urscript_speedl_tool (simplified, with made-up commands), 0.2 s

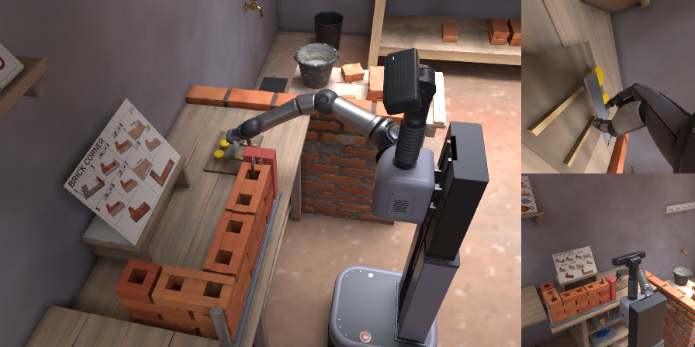R -185 1268 1393, 8 89 45, -98 -2 22, 12, tips 13 23 104, 12 57 105, 5 38 53, -9 36 47. Base. Camera 1344, -5 72 69, 100 7 0

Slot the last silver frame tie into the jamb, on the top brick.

speedl(in_tool([-0.100, 0.004, -0.200, 0.00, 0.00, 0.00]), a=5)
rq_move(255)
set_thumb([0.000, 0.000, 0.000])
set_index([0.000, 0.000, 0.000])
set_middle([0.000, 0.000, 0.000])
set_ring([0.000, 0.000, 0.000])
set_base([0.000, 0.000, 0.00])
